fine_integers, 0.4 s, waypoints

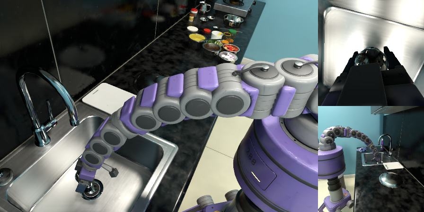R 707 -183 706, 33 -8 -94, -27 -96 -1, 73. Base. Camera 608 301 1517, -24 -71 -66, -97 23 10
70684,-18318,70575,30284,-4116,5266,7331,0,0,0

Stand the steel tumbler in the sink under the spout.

70696,-18275,70602,30290,-4116,5260,9400,5,-14,-1
